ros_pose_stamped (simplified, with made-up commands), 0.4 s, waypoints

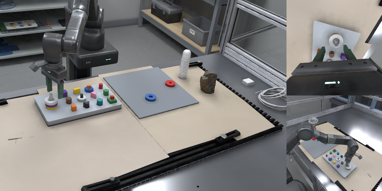R 620 -404 931, 0 0 -100, -94 -34 0, 61. Base. Camera 1816 -758 1732, -70 47 -54, 49 86 10
pose: {position: {x: 0.6195, y: -0.4041, z: 0.9312}, orientation: {x: -0.820, y: 0.573, z: 0.002, w: 0.000}}
gripper: {position: 0.0610}
base: {forward: 0.0000, left: 0.0000, turn_left: 0.000}

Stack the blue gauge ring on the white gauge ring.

pose: {position: {x: 0.6466, y: -0.2432, z: 0.9294}, orientation: {x: -0.820, y: 0.573, z: 0.002, w: 0.000}}
gripper: {position: 0.0680}
base: {forward: 0.0000, left: -0.0001, turn_left: 0.000}
